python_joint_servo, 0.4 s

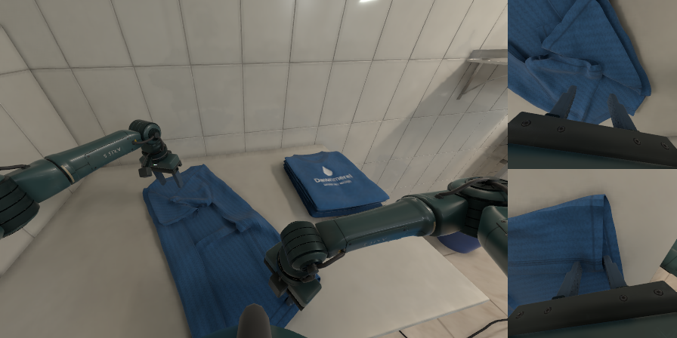R joints 79 31 -104 129 -113 79 154, 296 -69 817, 5 5 -100, -79 -60 -7, 40. L joints 80 38 -80 63 -100 82 12, 612 295 880, 13 -3 -99, 21 98 -1, 57. Torso joints 357. Base. Head 0 36. Camera 117 0 1301, 81 0 -59, 0 -100 0
right.servo_j([1.384, 0.546, -1.807, 2.254, -1.973, 1.379, 2.686])
right.gripper.move(0.040)
left.servo_j([1.395, 0.666, -1.395, 1.092, -1.746, 1.432, 0.203])
left.gripper.move(0.057)
torso.move(0.357)
base.move(0.000, 0.000, 0.000)
head.move(0.001, 0.629)

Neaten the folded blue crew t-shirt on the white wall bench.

right.servo_j([1.378, 0.563, -1.815, 2.281, -1.990, 1.381, 2.699])
right.gripper.move(0.030)
head.move(0.003, 0.629)
